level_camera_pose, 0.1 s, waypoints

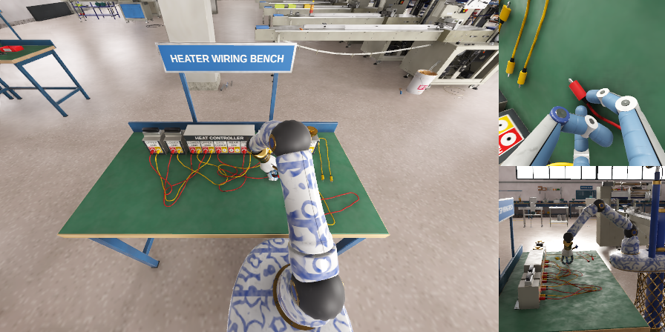R 145 694 548, 49 87 4, -87 49 -10, 24, tips 0 28 102, 15 7 146, -14 7 146. Base. Head 0 49. Camera 712, 0 75 66, 100 0 0
R536674387549587504413549490024t500500500i500500500m500500500 B500500500 E500500

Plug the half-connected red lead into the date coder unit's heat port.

R536675387549587504413549490028t500500499i502503502m498504502 E503501
